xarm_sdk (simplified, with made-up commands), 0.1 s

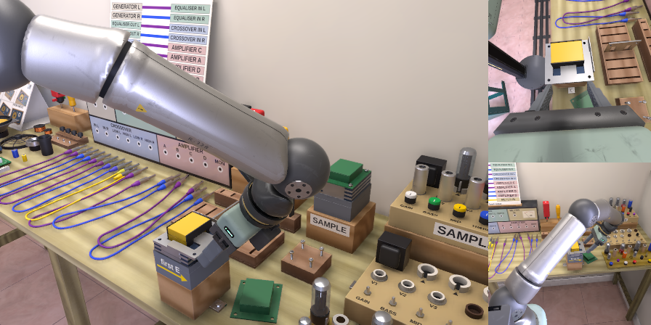R 437 -350 137, 0 62 -79, 100 0 0, 68. Camera 22 -727 539, 72 56 -41, 61 -79 -3
arm.set_servo_cartesian([436.8, -350.4, 137.5, -180.0, -38.2, 89.9])
arm.set_gripper_position(527)

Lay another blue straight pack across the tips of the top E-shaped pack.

arm.set_servo_cartesian([436.5, -338.3, 137.5, -180.0, -38.2, 89.9])
